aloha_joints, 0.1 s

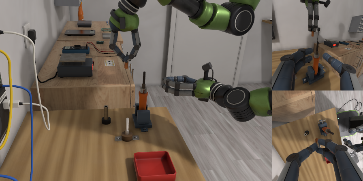R joints -22 18 97 -17 -83 -158, 578 -55 245, -7 -4 -100, -100 6 7, 0, tips 0 -7 144, 12 9 147, -12 1 144. L joints -32 -20 87 125 -37 -42, 437 -37 174, 93 -37 1, -37 -93 0, 26, tips 0 22 145, 12 -21 146, -12 -21 146. Torso joints 706. Camera 544 773 491, 0 -92 -40, -100 -1 4
[-0.565, -0.350, 1.513, 2.190, -0.644, -0.736, 0.20, 0.000, 0.022, 0.145, 0.012, -0.021, 0.146, -0.012, -0.021, 0.146, -0.385, 0.309, 1.698, -0.294, -1.442, -2.758, 0.00, 0.000, -0.007, 0.144, 0.012, 0.009, 0.147, -0.012, 0.001, 0.144, 0.706]

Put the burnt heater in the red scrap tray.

[-0.528, -0.224, 1.418, 2.115, -0.650, -0.658, 0.20, 0.000, 0.022, 0.145, 0.012, -0.021, 0.146, -0.012, -0.021, 0.146, -0.365, 0.380, 1.507, -0.285, -1.313, -2.754, 0.00, 0.000, 0.004, 0.139, 0.012, -0.005, 0.141, -0.012, -0.003, 0.142, 0.706]
